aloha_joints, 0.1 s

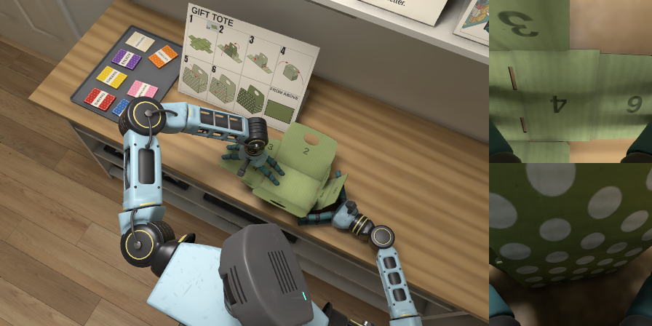R joints 11 44 -33 105 120 -42 8, 446 -52 826, 24 96 -17, 97 -25 0, 112, tips 19 -93 114, 19 95 113, -19 94 113, -19 -94 113. L joints 110 37 -129 104 -79 62 148, 457 166 796, 0 1 -100, 3 100 1, 112, tips 19 93 114, 19 -94 113, -19 -94 113, -19 95 112. Torso joints 603. Base. Camera -18 -29 1929, 38 18 -91, 45 -89 1
[1.927, 0.641, -2.244, 1.818, -1.383, 1.078, 2.576, 1.00, 0.019, 0.093, 0.114, 0.019, -0.094, 0.113, -0.019, -0.094, 0.113, -0.019, 0.095, 0.112, 0.186, 0.776, -0.581, 1.840, 2.091, -0.732, 0.147, 1.00, 0.019, -0.093, 0.114, 0.019, 0.095, 0.113, -0.019, 0.094, 0.113, -0.019, -0.094, 0.113, 0.603, 0.000, 0.000, 0.000]

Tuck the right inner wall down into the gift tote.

[1.917, 0.625, -2.255, 1.811, -1.395, 1.078, 2.588, 1.00, 0.019, 0.094, 0.113, 0.019, -0.093, 0.113, -0.019, -0.093, 0.113, -0.019, 0.095, 0.113, 0.366, 0.666, -0.644, 1.643, 2.103, -0.946, 0.121, 1.00, 0.019, -0.094, 0.113, 0.019, 0.095, 0.113, -0.019, 0.094, 0.113, -0.019, -0.094, 0.113, 0.603, 0.000, 0.000, 0.000]
